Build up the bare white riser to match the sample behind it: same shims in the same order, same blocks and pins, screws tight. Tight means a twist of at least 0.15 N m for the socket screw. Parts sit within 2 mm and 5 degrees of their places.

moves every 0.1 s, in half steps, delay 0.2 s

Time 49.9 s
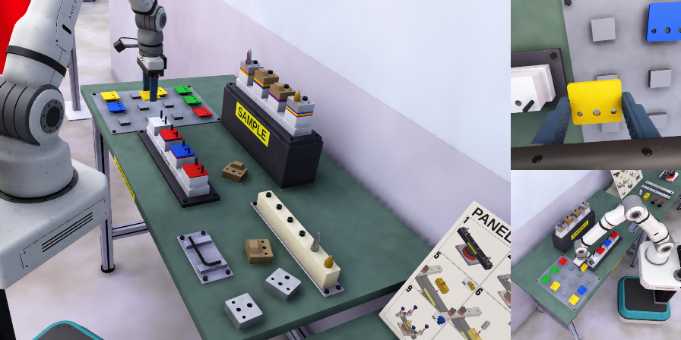C532 R443654576500600501455499589055e422532514

R537498425499498498500
R527508449
R515512475
R505512491
hold
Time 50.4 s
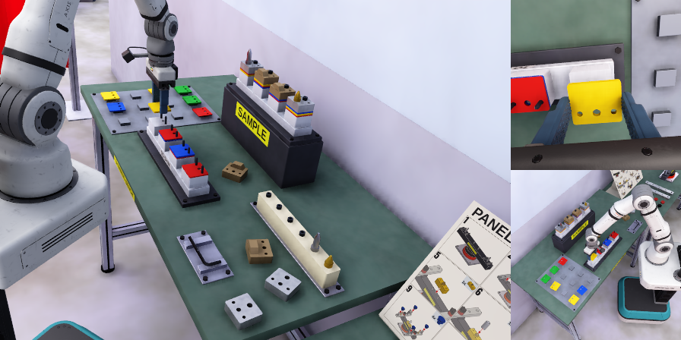C532 R453653555500600501454499589055e426525500

R500502500
hold
hold
R500506500
R499514498
R499522498
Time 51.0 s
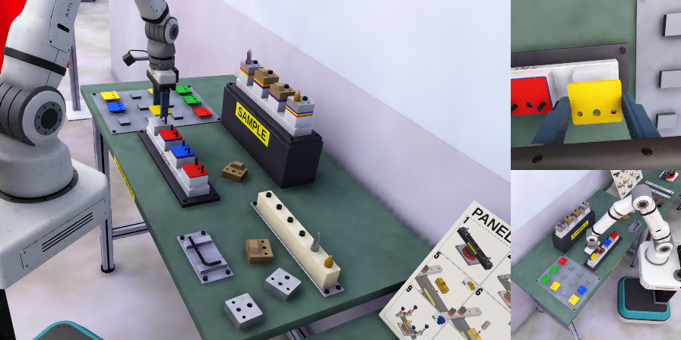C532 R454654555500600500454500589055e426525500

R500524500
R500524500
R500524500
R500518500
R500510500500500500510
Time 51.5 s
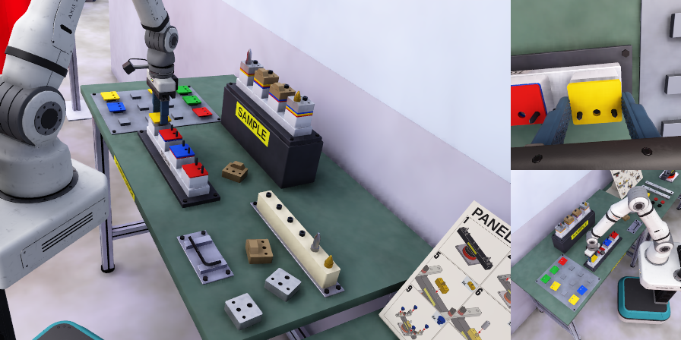C532 R453661555500600500454500589055e428528504

R500504500500500500507
hold
hold
hold
hold
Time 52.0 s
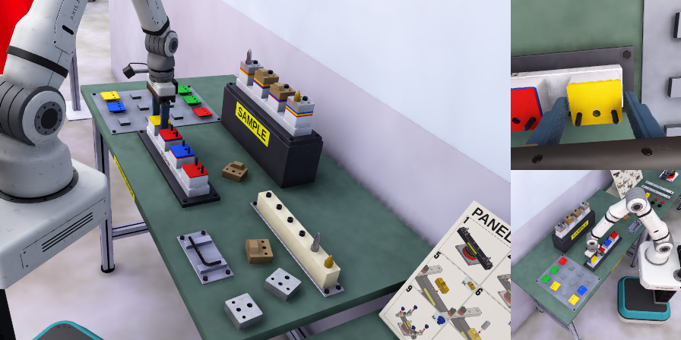C532 R453663555500600500454500589062e429529506

R500482500
R500464500
R501444502
R503434507
R512450521
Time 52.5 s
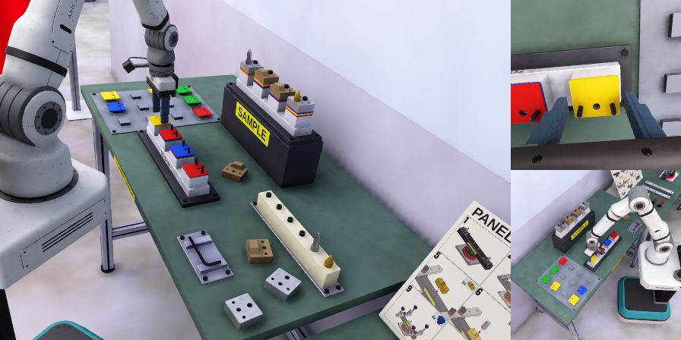C532 R453657555500600500454500589062e428527503

R523478538498500501503
R536506565498498501500
R546526587500496500500
R552536595
R554540598500498500500
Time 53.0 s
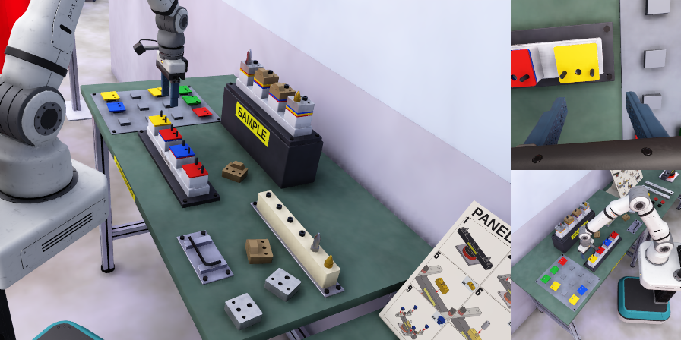C532 R460650566500600500453500588065e428527503

R554542598500496500500
R553544597
R549548589502498499500
R543552581502498499500
R531552556502498499500
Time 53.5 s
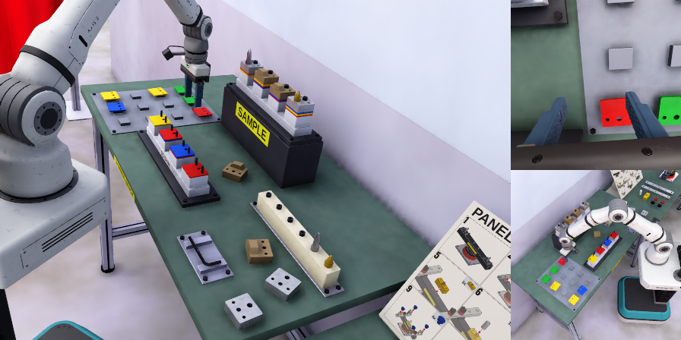C532 R474661592500600499451501587065e439547524

R517546532
R509528514
R503514505
R501506502
hold
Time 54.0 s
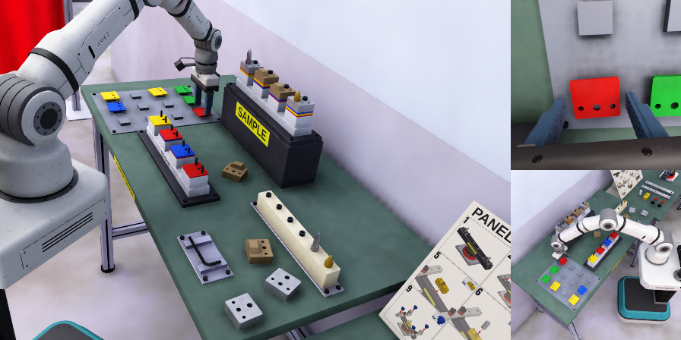C532 R481673603500600500450500587065e444564534

hold
R499506498
R498510496500500500460
R499508498500500500460
R500502500500500500460
R500500500500500500460
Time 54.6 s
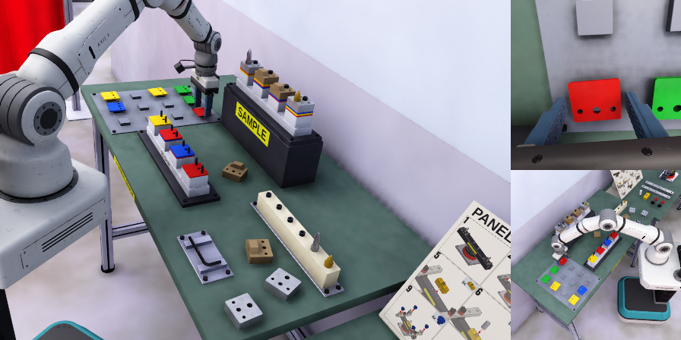C532 R480674603500600500450500587065e444565534

R500500500500500500490
R500500500500500500490
R499498498500500500490
R499486498
R497468495
R491454482
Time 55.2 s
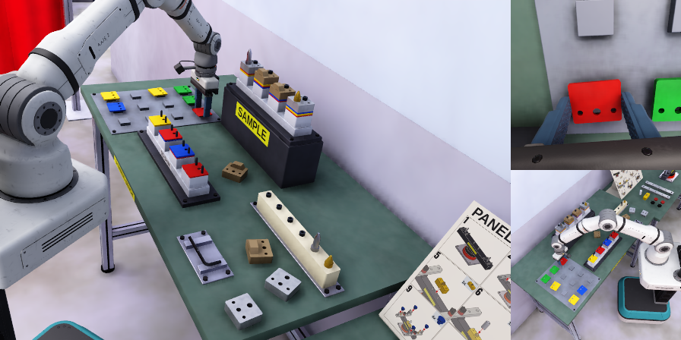C532 R480674603500600500450500587055e444565534

R481448465
R467450440500502500500
R456456421
R451458411500502500500
R449458407498504501500
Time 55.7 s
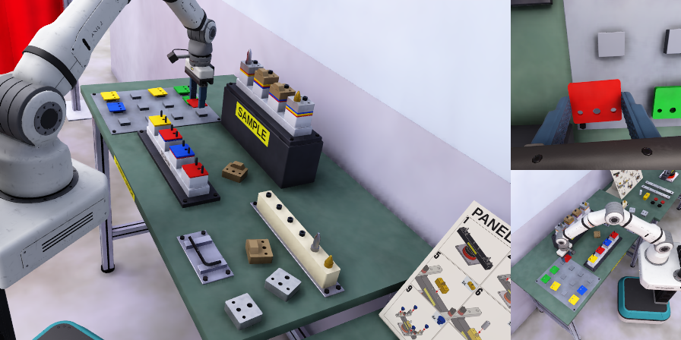C532 R475662593500600500451500587055e441552527

R447462403498504501500
R447468403
R449476407498502501500
R453486416498504501500
R465500437
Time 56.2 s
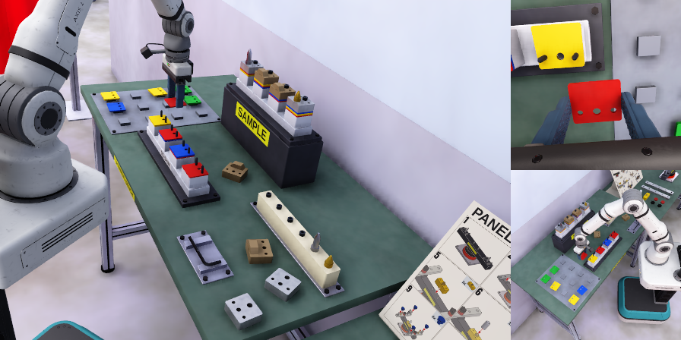C532 R461653567500600501453500588055e431532509

R478510458
R490514478
R496512491
hold
hold
